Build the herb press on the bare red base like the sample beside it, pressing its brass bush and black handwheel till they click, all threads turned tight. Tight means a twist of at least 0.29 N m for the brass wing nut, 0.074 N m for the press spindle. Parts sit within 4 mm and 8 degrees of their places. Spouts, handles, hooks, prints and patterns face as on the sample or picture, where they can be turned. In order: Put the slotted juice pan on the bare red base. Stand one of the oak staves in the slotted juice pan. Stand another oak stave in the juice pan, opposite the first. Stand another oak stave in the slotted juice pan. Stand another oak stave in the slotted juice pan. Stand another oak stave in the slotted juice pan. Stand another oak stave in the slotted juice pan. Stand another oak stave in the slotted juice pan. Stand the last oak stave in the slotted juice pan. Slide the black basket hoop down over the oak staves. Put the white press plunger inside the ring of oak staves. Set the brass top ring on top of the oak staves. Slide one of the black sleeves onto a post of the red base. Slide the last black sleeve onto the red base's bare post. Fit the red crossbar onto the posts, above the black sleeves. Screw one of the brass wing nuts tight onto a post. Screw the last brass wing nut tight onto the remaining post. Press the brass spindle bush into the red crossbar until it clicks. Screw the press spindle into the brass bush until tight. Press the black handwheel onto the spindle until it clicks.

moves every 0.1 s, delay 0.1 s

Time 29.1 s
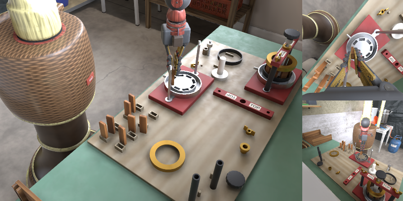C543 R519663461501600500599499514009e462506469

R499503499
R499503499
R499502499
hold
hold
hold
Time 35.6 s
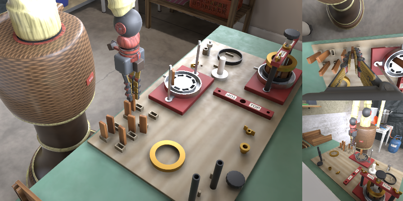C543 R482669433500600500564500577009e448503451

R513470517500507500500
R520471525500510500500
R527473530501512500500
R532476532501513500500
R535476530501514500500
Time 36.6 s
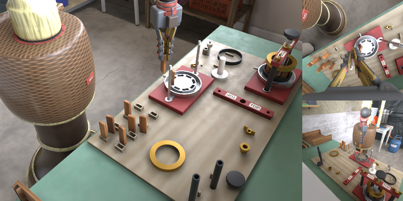C543 R512643458499600499590501543009e446493469

R543505512501514499500
R541516509501513499500
R536526506500512499500
R532529503500510499500
R524527501500507499500
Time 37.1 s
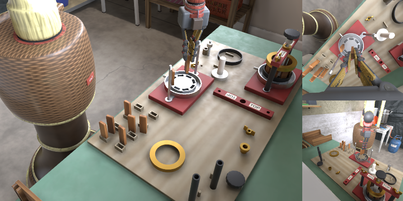C543 R534650464499600500598501521009e462502471

R516521500500505498500
R507513500500503498500
R502505499
R499501499
hold
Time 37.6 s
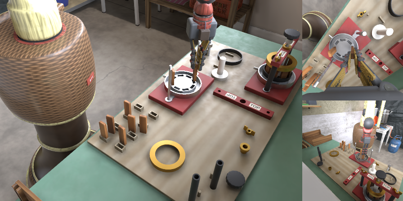C543 R541659464500600500599500514009e471511471

R499499499
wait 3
R498498499
hold
R498498499
hold
hold
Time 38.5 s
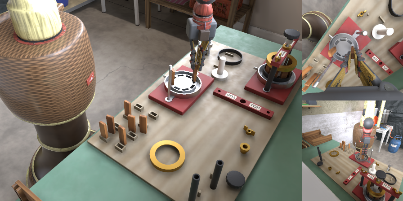C543 R540659464500600500599500514009e471511470

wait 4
R499499499
R498501499
R498503500
R498504500
R499503500
R499503499
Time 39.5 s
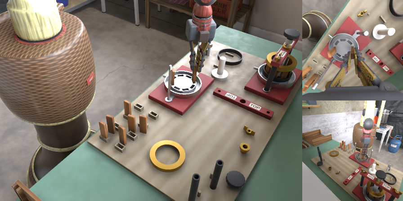C543 R540661464500600500599500514009e472512470

R499503499
R498504499
R498504500
R498503500
R499503499
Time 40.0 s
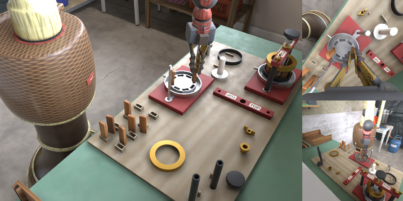C543 R540663464500600500599500514009e473513470

R499503499
R499502499
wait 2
R499499499500500500510
R499499499500500500509
hold
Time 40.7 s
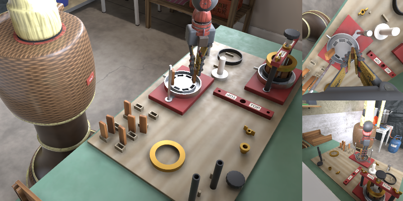C543 R540665464500600500599500514009e474514470

hold
hold
hold
hold
hold
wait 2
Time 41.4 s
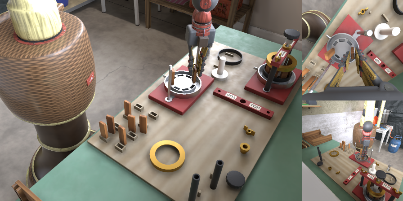C543 R540665464500600500599500514018e474515470

R499493500
R499487500
R498477499
R495470499
R487469497500497500500
R477474495500494500504
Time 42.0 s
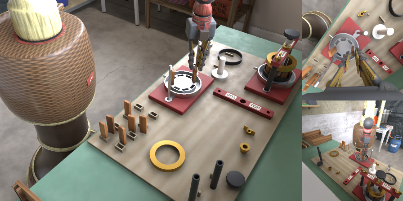C543 R540657464500600500599500514018e469509471

R465486492500490501500
R456496489500487501500
R451504485500485501500
R451505481500484500500
R452506478500484500500
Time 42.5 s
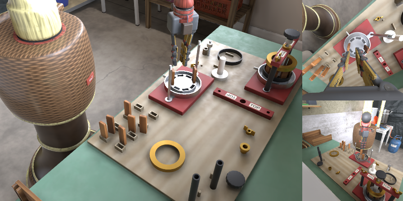C543 R522652460500600500594500533022e457500469

R453505476500484500500
R455505473500484501500
R457505469500484501500
R459506466500484501500
R461506464499484500500
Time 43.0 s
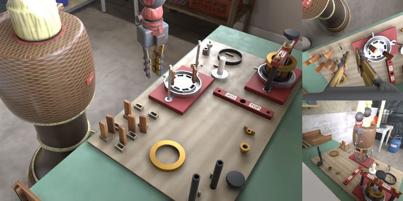C543 R498655446501600501581499559022e446496462

R465506462499485500500
R468506463499486501500
R475506468499489501500
R482507476499492501500
R491505486499495500500
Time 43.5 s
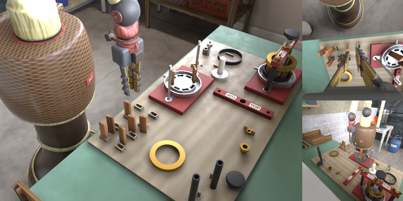C543 R480659428501600501563499578022e439497452

R496503494
hold
hold
hold
R500499500
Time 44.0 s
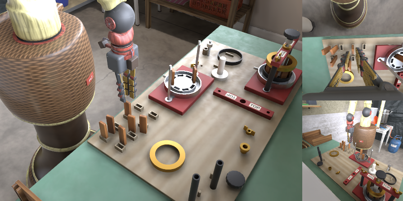C543 R478661424501600500559499580022e439498449

R500500500
R499503500
R499507501
R499511501
R499513500
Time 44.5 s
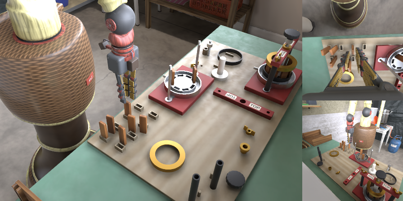C543 R478663424500600500560500580022e441499448

R499515500
R499516500500500500478
R499512501
R499505501
hold
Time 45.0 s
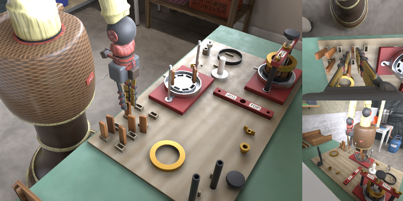C543 R478671424500600500560500580022e446504445

hold
hold
hold
hold
hold
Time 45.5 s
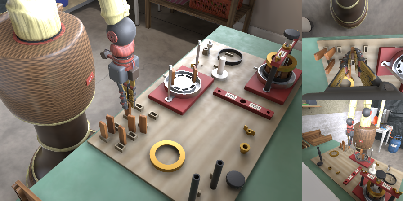C543 R478671424500600500560500580009e446505445

hold
hold
R500499501
hold
hold
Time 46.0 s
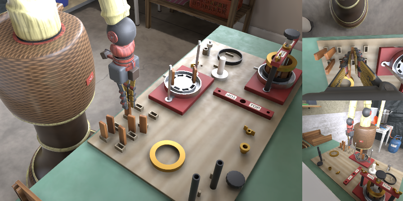C543 R478671424500600500560500580009e446505445

hold
R499494500
R499488501
R501477502
R505468505
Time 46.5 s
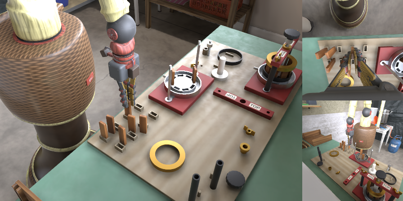C543 R478669425500600500560500580009e445503446

R514463511
R521463518
R529466524
R534468528
R536470530
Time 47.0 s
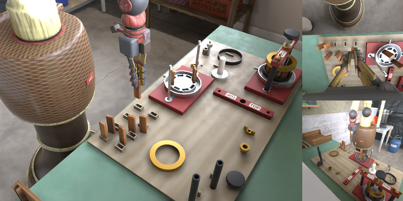C543 R489651433500600499560500580009e438494456

R536471530501501500500
R537474530
R538479531
R540485532
R541490533
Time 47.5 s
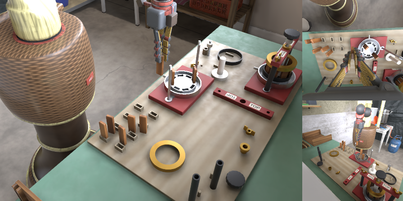C543 R508638449500600499560501580009e440491466

R542492534
R541494534
R538497532500500499500
R533504528
R525517520
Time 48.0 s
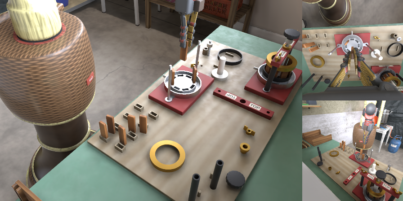C543 R530636467499600499560501580009e452495472

R516529512
R507539505
R501541501
R498535499
R498525499
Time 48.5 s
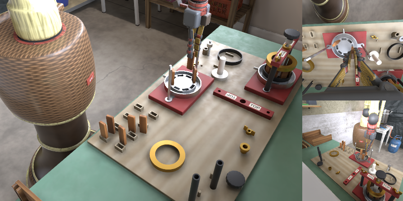C543 R536653472499600500560501580009e465505475

R498514499
R498506499
R498501499
hold
hold
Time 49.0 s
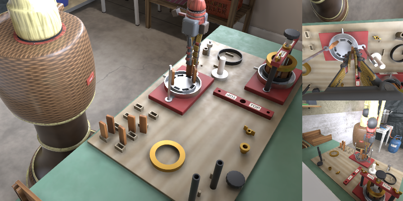C543 R536659472500600500560500580009e468509475

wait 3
R499498499
hold
hold
R499498499
hold
hold
R498499499
R498501500
R499503500
R499503500
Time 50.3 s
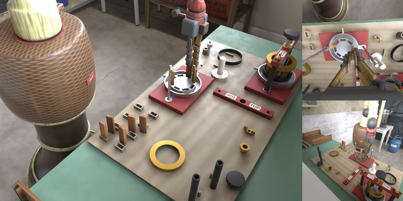C543 R536660472500600500560500580009e469509474

R499503499
R499503499
R499503499
R499503499
R499503499
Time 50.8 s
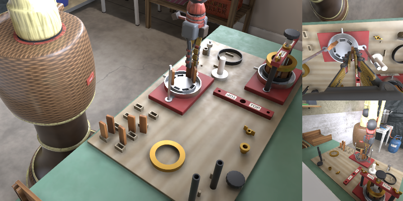C543 R536662471500600500560500580009e470511474

R498504500
R498504500
R498504500
R499502499
hold
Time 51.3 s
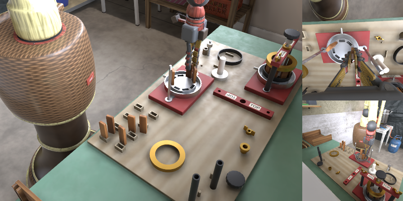C543 R536665472500600499560500580009e471512474

hold
R499499499500500500510
R499499499500500500509
hold
hold
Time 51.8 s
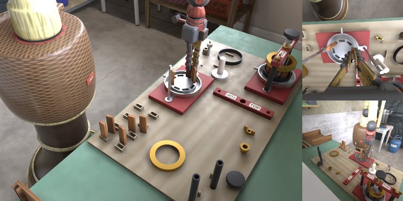C543 R536665471500600500560500580011e472513474

R498498500
hold
hold
hold
hold
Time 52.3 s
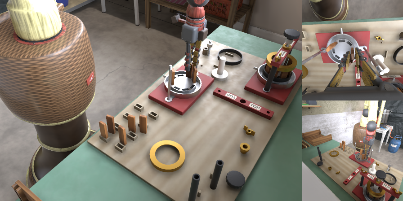C543 R536665472500600500560500580018e472513474

hold
R499498499
R499497499
R499493499
R498486499
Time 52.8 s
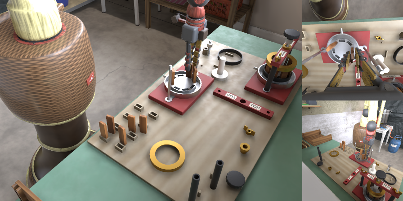C543 R536665471500600500560500580018e472513474

R497474498
R495465494500499500504
R491460485500498500500
R483462476500497500500
R477467467500495500500
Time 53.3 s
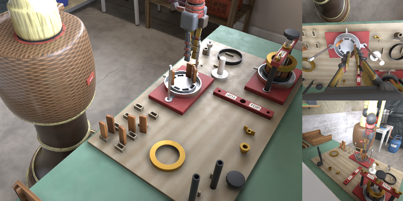C543 R533650467500600500559500581018e463504473

R472472460500494501500
R470478456500494501500
R469483455500494501500
R468491455500493501500
R468499454500493500500
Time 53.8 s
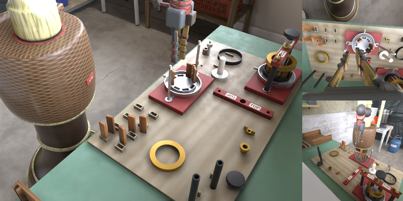C543 R519638446500600500550499587022e448494465

R469509455499493500500
R470516456499494501500
R471524458499494501500
R472529460499494500500
R472531461499494500500
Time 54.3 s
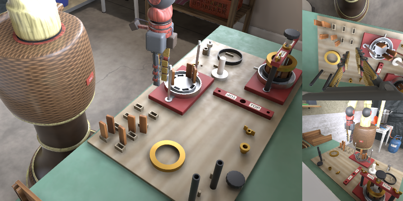C543 R504646423500600501539499592022e444495454

R473530464499494500500
R478526470499495500500
R484521478499497500500
R491514488
R496508496499499501500
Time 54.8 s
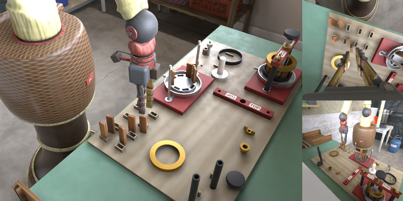C543 R493660408501600501531499595022e446502442

hold
hold
hold
hold
R499499500
hold
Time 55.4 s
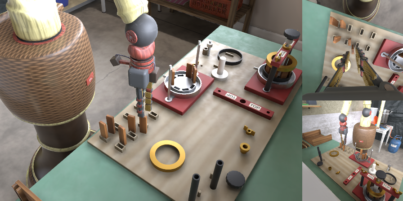C543 R492661407500600500531500595022e447503440

R499499501
hold
R499499501
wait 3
R499502501
R499507501500501499500
R499511501
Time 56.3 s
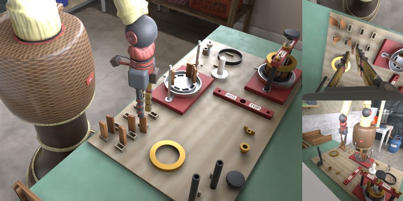C543 R492662407500600500531500595022e447504440

R499513500
R499515501
R499516501500500500478
R499511501
R499505501
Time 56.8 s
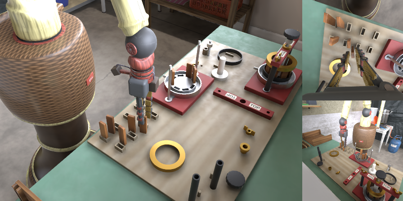C543 R492671407500600501532499595022e451509437

hold
hold
hold
hold
hold
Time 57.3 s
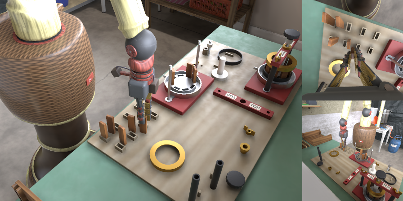C543 R492671408500600501532499595009e452510437

hold
hold
hold
hold
hold
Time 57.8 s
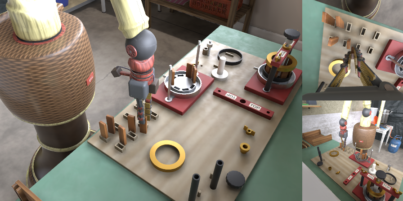C543 R492671407500600501532499595009e452510437

hold
R499493501
R499487501
R499474501
R499465501
R504458502
